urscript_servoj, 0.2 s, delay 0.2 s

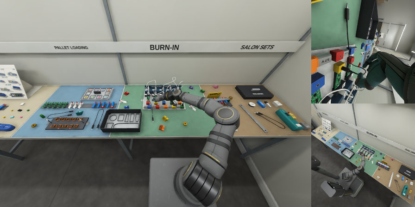R joints 42 70 66 87 -2 25 -141, 618 151 94, 74 25 -62, -33 94 -1, 10, tips 14 24 91, 15 55 91, 5 38 60. Torso joints 548. Base. Head 0 48. Camera 19 158 698, 67 0 -74, 0 -100 0
servoj([0.7329, 1.2229, 1.1472, 1.5258, -0.0433, 0.4336, -2.4684])
rq_move(224)
set_thumb([0.014, 0.024, 0.091])
set_index([0.015, 0.055, 0.091])
set_middle([0.005, 0.038, 0.060])
set_torso([0.548])
set_base([0.000, 0.000, 0.0000])
set_head([0.0000, 0.8392])

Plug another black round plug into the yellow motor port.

servoj([0.5746, 0.9889, 0.9984, 1.3570, 0.0245, 0.7608, -2.0715])
set_thumb([0.014, 0.024, 0.090])
set_index([0.014, 0.056, 0.091])
set_middle([0.005, 0.037, 0.062])
set_base([0.000, 0.000, 0.0001])
